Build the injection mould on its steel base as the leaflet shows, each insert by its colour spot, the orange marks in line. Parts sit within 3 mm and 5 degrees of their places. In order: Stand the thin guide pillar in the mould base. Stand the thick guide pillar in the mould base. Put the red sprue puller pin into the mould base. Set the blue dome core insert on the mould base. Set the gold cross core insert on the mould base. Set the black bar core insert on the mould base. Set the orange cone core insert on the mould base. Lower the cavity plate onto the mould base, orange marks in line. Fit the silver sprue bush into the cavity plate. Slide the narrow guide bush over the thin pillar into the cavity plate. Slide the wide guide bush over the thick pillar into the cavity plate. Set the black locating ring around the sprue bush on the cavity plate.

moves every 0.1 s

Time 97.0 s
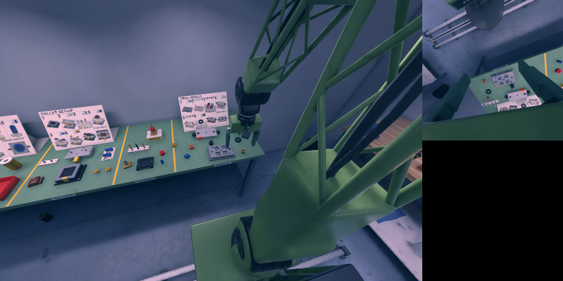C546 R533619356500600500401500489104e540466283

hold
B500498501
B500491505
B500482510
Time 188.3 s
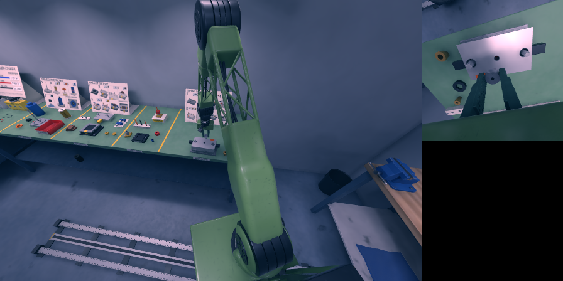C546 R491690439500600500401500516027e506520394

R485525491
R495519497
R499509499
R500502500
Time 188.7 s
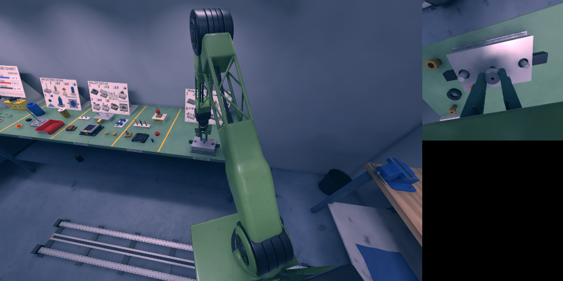C546 R488697437500600500401500516027e501526398

hold
hold
R501500500
hold
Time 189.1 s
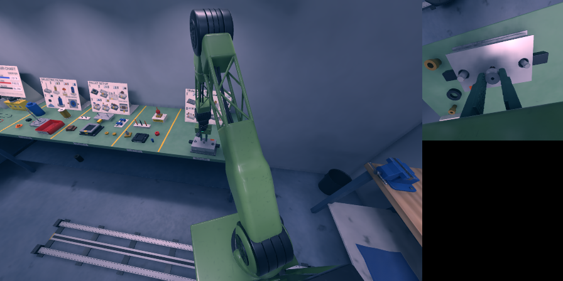C546 R488697437500600500401500516027e501526398

R500500500
hold
R500501500
R500502500
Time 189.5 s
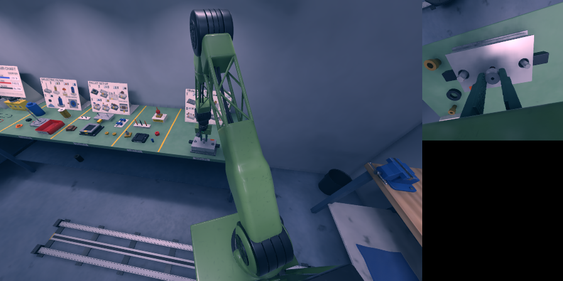C546 R488698437500600500401500516027e501526398

R500503500
R500504499
R500505500
R500505500
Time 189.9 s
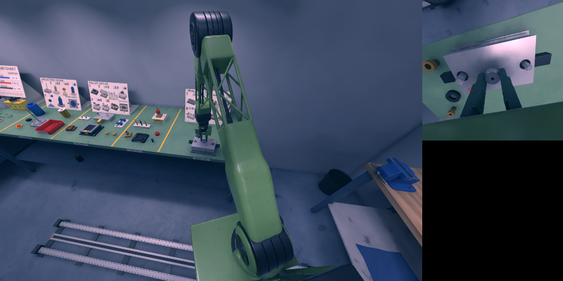C546 R488699437500600500401500516027e501527399

R500505500
R500505500
R500505500
R500504500
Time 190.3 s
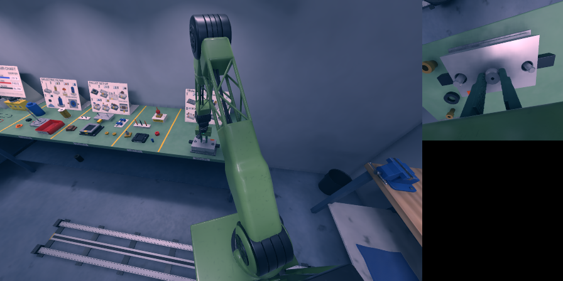C546 R488702437500600500401500516027e500529400

R500504500
R500504500
R500504500
hold
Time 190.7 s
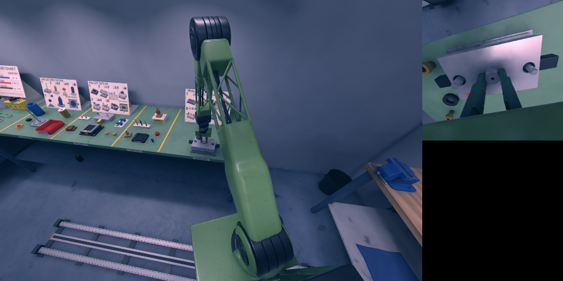C546 R488704437500600500401500516027e500531401

R500501500
hold
hold
R500500499500500500510
R500500499500500500509
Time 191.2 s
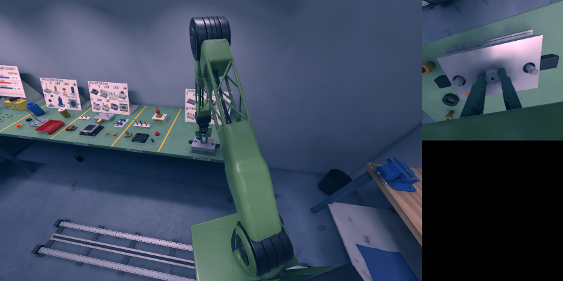C546 R488704437500600500401500516030e500531402

R500500500
hold
R500499500
R500491500
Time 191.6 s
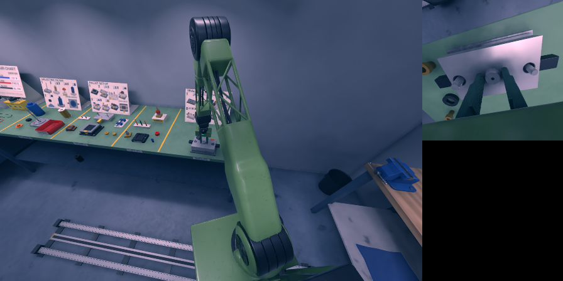C546 R488704437500600500401500516036e500531401

R502482501500500500514
R511475506
R523474513
R539482521
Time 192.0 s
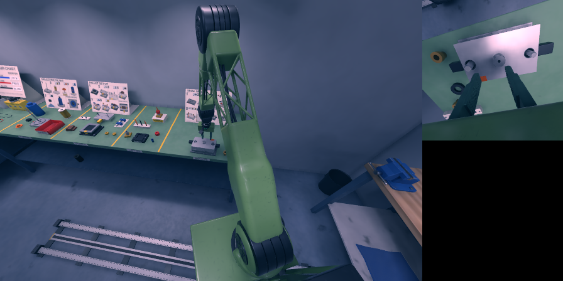C546 R493694440500600500401500516050e506524397

R549492527
R554499530
R555500530
R555499530
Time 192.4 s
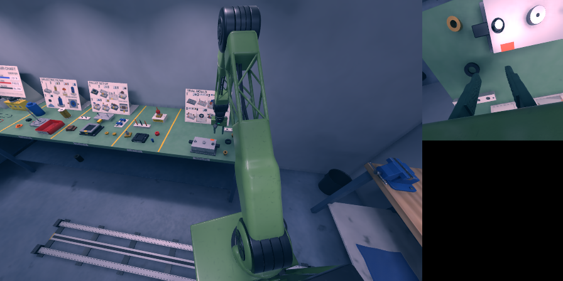C546 R519692454499600500401499516050e523525402

R555501530
R554504529
R551508528
R541519523
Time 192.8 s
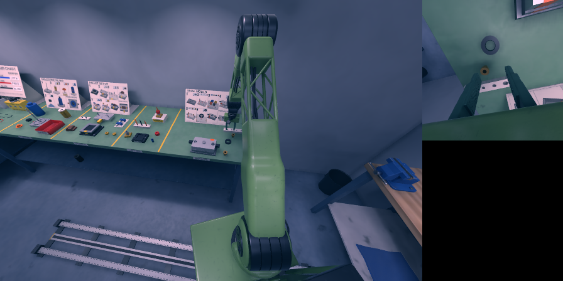C546 R542694466499600500401499516050e540530407

R530529517
R517535510
R508533504
R502522501
